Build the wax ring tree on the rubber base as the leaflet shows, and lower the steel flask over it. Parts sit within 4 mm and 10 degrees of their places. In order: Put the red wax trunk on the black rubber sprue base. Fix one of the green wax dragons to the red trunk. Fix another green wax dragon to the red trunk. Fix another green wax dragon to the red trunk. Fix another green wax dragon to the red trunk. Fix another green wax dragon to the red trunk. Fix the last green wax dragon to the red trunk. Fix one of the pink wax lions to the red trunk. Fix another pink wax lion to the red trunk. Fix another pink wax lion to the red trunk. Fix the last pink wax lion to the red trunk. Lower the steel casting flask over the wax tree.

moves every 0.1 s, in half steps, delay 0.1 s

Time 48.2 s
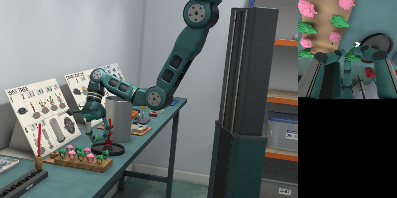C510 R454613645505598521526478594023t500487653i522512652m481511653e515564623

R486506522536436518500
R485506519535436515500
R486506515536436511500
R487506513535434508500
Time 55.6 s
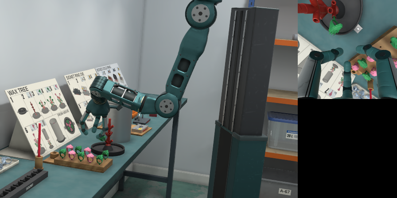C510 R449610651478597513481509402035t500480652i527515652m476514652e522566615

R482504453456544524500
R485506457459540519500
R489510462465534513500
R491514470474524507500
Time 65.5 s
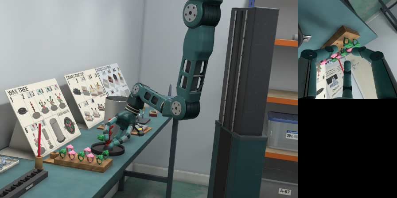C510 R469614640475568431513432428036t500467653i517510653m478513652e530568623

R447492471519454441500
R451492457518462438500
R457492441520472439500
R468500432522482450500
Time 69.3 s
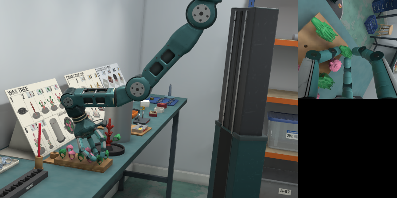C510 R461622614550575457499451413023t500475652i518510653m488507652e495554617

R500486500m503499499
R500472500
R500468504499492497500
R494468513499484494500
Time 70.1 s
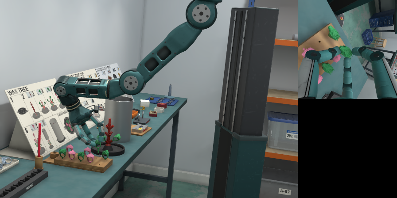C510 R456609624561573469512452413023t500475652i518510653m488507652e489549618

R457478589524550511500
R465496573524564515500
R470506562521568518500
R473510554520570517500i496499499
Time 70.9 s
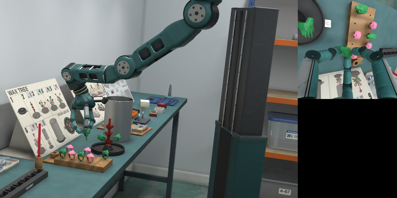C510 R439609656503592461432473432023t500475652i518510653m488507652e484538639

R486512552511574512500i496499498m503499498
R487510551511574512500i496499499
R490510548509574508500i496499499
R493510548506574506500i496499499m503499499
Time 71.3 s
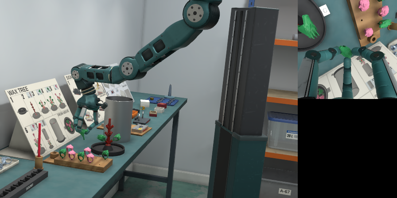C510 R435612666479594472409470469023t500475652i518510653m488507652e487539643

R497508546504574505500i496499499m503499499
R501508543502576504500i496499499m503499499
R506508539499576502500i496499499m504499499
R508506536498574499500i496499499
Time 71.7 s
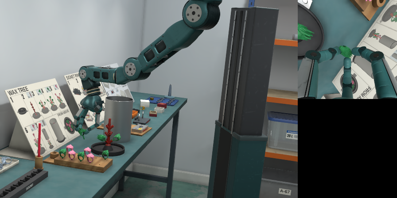C510 R435614677464593493410468530023t500475652i518510653m488507652e492541649

R508504531497574498500i496499498
R511504528493574496500i496499498
R517504525492574490500i496499498m503499498
R521500523493574488500i496499499
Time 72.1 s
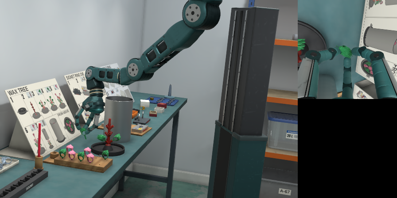C510 R437615683468594507434472570023t500475652i517510653m488507652e494541651

R525500521491574487500i496499499
R530498519491572485500i496499499m503499499
R535496520491572480500i496499498m503499499
R539494518491572477500i496499498m503499499
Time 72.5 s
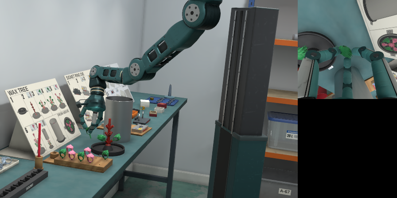C510 R444614689489598515486483598023t500475652i517510653m488507652e496540654

R544492514490570475500i496499499m504499499
R546492510491568473500i496499499m503499499
R547490509493566474500i496499499m503499499
R543488506492560476500i496499498m503499498
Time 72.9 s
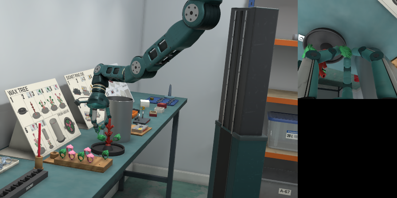C510 R453613691512599509529488595023t500475652i518510653m488507652e497539657

R537490502494548480500i496499498m503499498
R528494501496536483500t500501500i496499499
R518502495498520489500i496499499m503499499
R510506492499508494500i496499499m503499499
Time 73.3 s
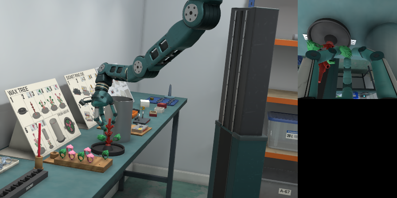C510 R461611691528596498557485580023t500475652i518510653m488507652e499539659

Ri496499499m503499499
R502502497i496499498m504499498
Ri496499498
Ri496499499m503499499
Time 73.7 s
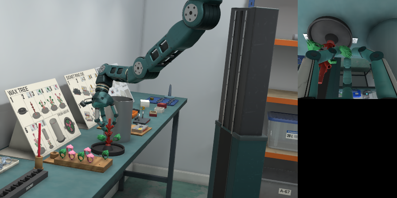C510 R462612690529596498558484580023t500475653i517510653m488507652e500540659

R498500499500502500500i497499499
R499502494504506493500i497499499
R499502490508508488500i496499498m503499498
R500504486508508484500i496499498m503499498
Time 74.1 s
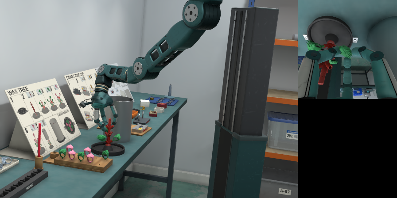C510 R462612689532595499560481578023t500475653i518510653m488507652e499540658

R500506486508508484500i497499499m503499499
R500506488i497499499m503499499
R503508492502502497500i497499499
R503510492i497499499m503499499
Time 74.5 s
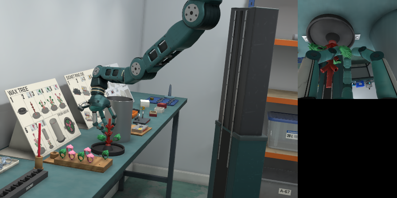C510 R462614687540592502561472574023t500475653i518510652m488507652e497540655

R503510492i497499499m503499499
R502508494i497499499m503499499
R500508496i497499499
R500508500i497499499
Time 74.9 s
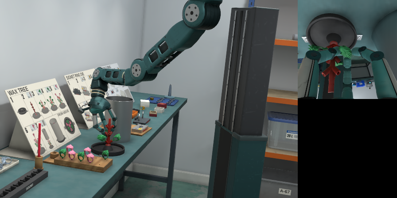C510 R463616685540592502561472574023t500475652i518510653m488507652e498542654

R500508504
hold
hold
hold
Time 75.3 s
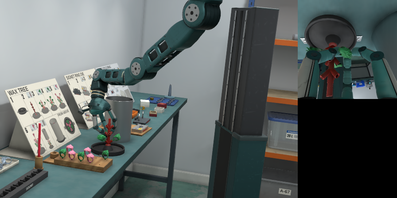C510 R463617686540591502561472574023t500475652i518510653m488507652e497540655

Rt500499500i501501500m499501500
hold
hold
Rt500499500i501501500m499501500
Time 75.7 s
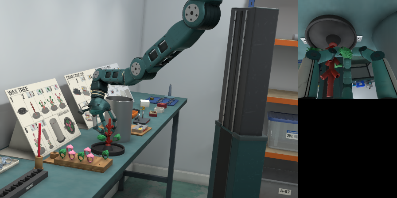C510 R463617686540592502561472574026t500475652i519511653m486508652e497540655

Rt500499500
Rt500499500
Rt500499500i501501500m499501500
Rt500499500
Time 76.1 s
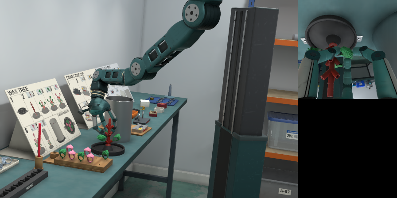C510 R463617686540592502561472574028t500473652i520512653m485508652e497541655

Rt500498500
hold
Rt500498500i501501500m499501500
Rt500498500
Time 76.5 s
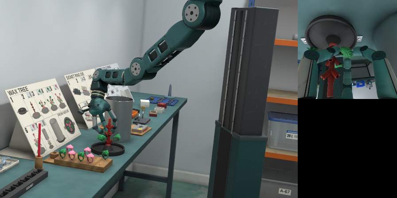C510 R463617686540592502561472574030t500471652i521512653m484509653e497541655

Rt500498500
Rt500498500m499501500
Ri501501500
R497494501i502501500
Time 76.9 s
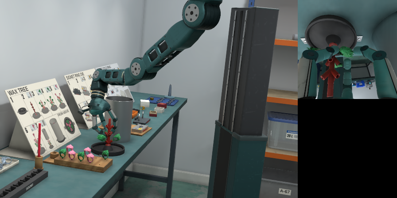C510 R463617686540592502561472574033t500469652i522512653m483510653e497541655

R491480499
R484468499
R477462502501500503500
R470460502502502504500
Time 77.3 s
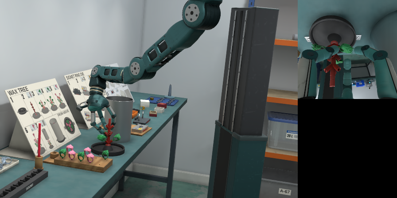C510 R460612686540592502561472574035t500469652i523513653m483510653e496540655

R456464495505504508500
R446472477502506511500
R445484446494510510500
R452498415487512506500
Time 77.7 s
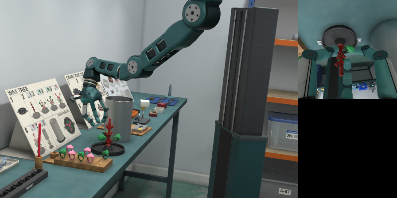C510 R450605682534594502566475571035t500469652i523514653m483510653e493539653

R463508391480512502500
R473516378477514499500
R477518376477514499500
R480518376477512499500
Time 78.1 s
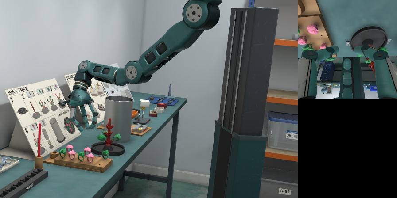C510 R442607654533593482574487567035t500469652i523514653m483510653e492545642

R480518378478512500500
R484520388478514500500
R493520407481512500500
R499520431487510499500
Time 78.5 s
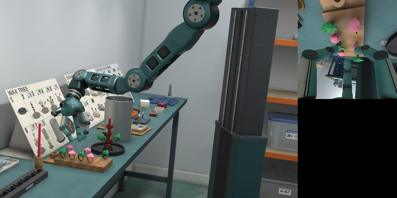C510 R439612629531589465579496561035t500469652i523514653m483510653e495550633

R505520456491506499500
R506516475
hold
hold
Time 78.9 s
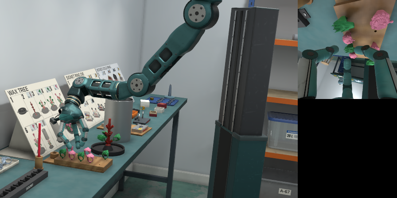C510 R440614622530587461581498559035t500469652i523514653m483510653e497553631

hold
Rt500513500i503502500m495503500
hold
Rt500511500
hold
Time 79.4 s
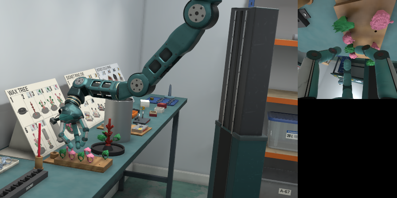C510 R440615622530587461581498559033t500478653i525515653m480512652e497553631

hold
hold
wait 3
R504510493502504501500
R509520489501506503500
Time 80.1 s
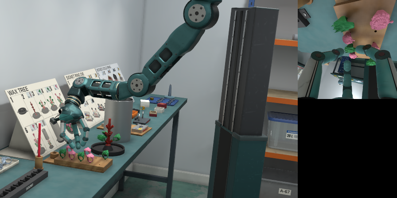C510 R440615622530587461581498558033t500482653i526515653m478513653e497553631

R510526488501506503500
R510526488
R508526488
R506522490
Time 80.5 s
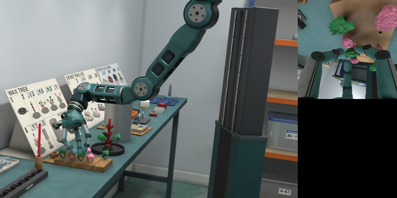C510 R442620620527588460583499556033t500482653i526515653m478513653e501556629

R503512495
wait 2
Rt500503500i497498500m503498500
Rt500505500i495497500m505497500
Rt500505500i495497500
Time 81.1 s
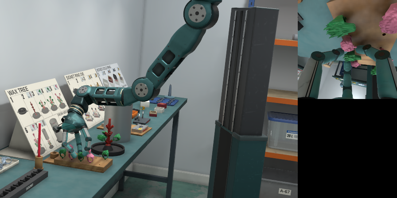C510 R443623619527588460583499556030t500484653i525515653m479512653e501556628

Rt500505500i495497500m505497500
Rt500500499i494497499m500500499
Rt500503498i496498498m504497498
hold
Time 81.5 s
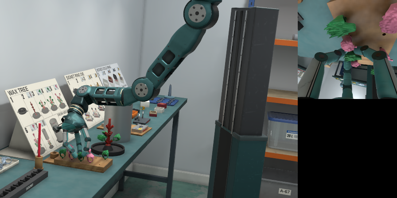C510 R443622619527588460583499556024t500486653i521512653m481511653e501556628

R500498500i498499498
R501486498i498499499
R501472498502500501500
R500460504506494502500
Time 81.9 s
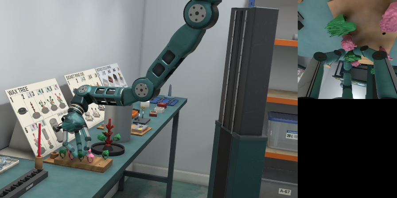C510 R443621619527588460583499556024t500486653i521512652m481511653e502556628

R498454511511486505500
R495458523522472507500
R494470536533458507500
R490478546540448509500
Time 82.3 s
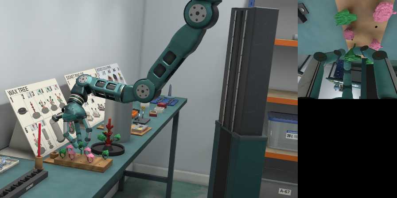C510 R442612622528592473576496565024t500486653i521512652m481511653e502557627

R489486550542444508500
R489492550543440504500
R489496550540440500500
R489500550537438498500
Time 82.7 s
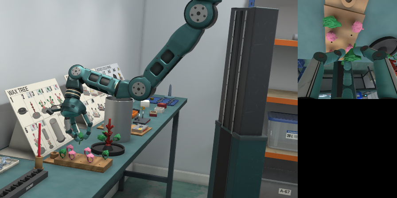C510 R439609635524595519539473588024t500486653i521512652m481511653e496554623

R490504548535436494500
R491508547533436490500
R494510546529434488500
R495512544527434484500
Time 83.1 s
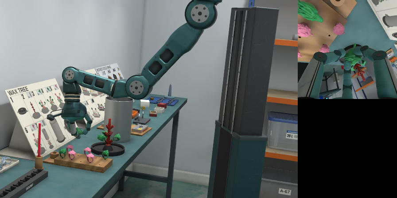C510 R437610647511585551494449586024t500486653i521512652m481511653e495553620

R497512541525434480500
R497512541521432478500m504496498
R497514541516432475500m504496498
R500512540514434471500m504496498
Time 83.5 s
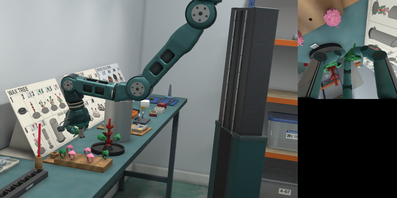C510 R436612657492575566447441560024t500486653i521512652m481511653e496554619

R500508540510436469500m504497498
R501506539508436465500
R502502537506438461500
R505498537501440458500
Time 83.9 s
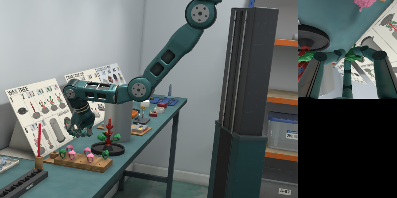C510 R435614665479573565416453526023t500486653i521512652m481511653e497555620

R505494537496444455500i498499500m503497499
R510490533493446451500m503497499
R514486530490448449500m503497499
R518484528488452448500i498499499m504496498
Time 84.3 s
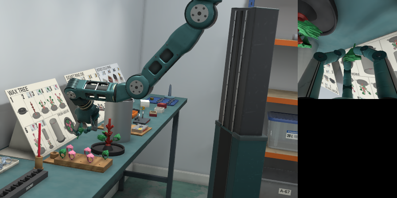C510 R437613673481583552402489481024t500486653i522512653m481511653e494552624

R520480525485454445500m504496498
R525476521482458443500m504496498
R527474517480462442500m503497498
R529474514481466445500m503497498
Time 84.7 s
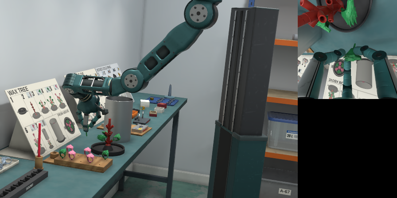C510 R442609678499592540415520452024t500486653i521512653m481511653e489548628

R530474509480470449500m503497498
R526478504484476459500m503497499
R521484501489484469500m503497499
R517496499493492481500m503497499
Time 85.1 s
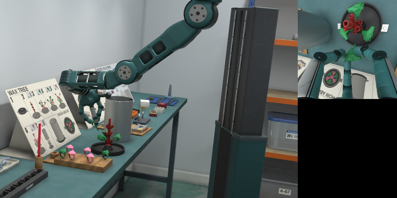C510 R449604680527592529440540431024t500486653i521512653m481511652e484541631

R513504499497496493500m504496499
R508506498m504496499
R503502499500500500500m504496498
Rm503497498
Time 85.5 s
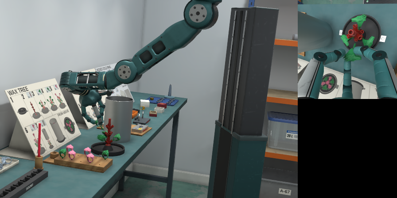C510 R452604680533590528447542427024t500486653i521512653m481511653e484541631

Rm503497498
Rm503497498
R504504498506502502500m503497498
R509506494511504502500m503497499
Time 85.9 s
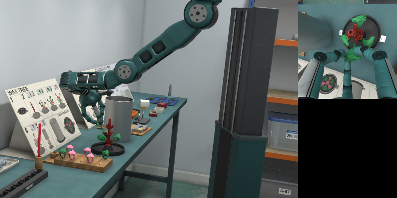C510 R452604680533590528446543427024t500486653i521512653m481511652e484542631

R512508493511504502500m503497499
R511510498506504502500m503497499
R510510499m504496498
R507510500499502497500m504496498
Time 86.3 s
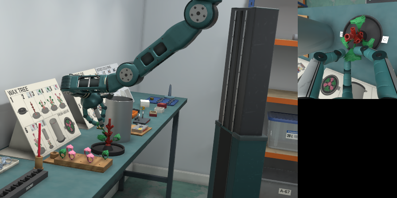C510 R454605679533589533444546431024t500486653i521512653m481511653e485544629

R507510500498502496500m504496498
R506510502497502498500m503497499
R503508499m503497499
R498506499m503497499
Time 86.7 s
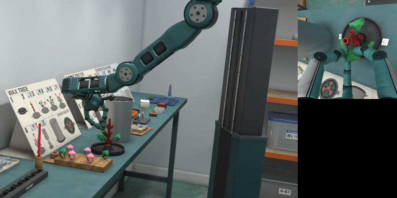C510 R456608679535588531444546432024t500486653i521512653m481511652e485543630

R497506501m504496498
R496506502m504496498
R497504501m504496498
Rm503496499
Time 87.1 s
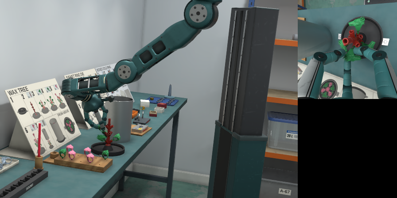C510 R455609680535588531443546432023t500486653i521512652m481511653e483541631

Rm503497499
Rm503497499
Rt500499500i501501500m499501500
hold
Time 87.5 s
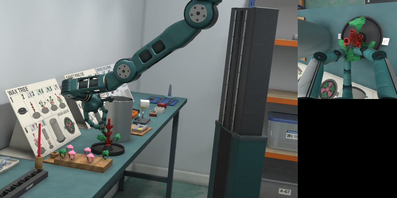C510 R455609679535589531443546432024t500485653i521512652m481511653e483540631

Rt500499500
Rt500499500m499501500
Ri501501500
Rt500499500
